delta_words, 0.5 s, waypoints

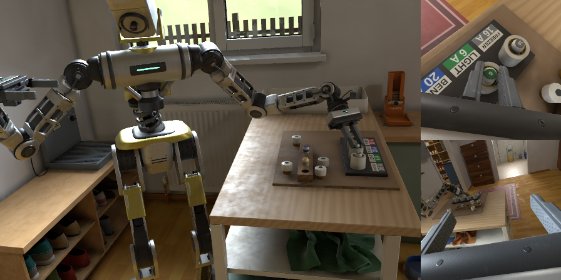R -460 211 1018, 99 7 -11, -11 1 -99, 110. L 443 522 1224, 24 68 -69, -94 0 -33, 21. Base. Camera 599, -3 36 93, 100 9 0

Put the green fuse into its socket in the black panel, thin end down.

R right 0 L right 0 open 13 B500500500
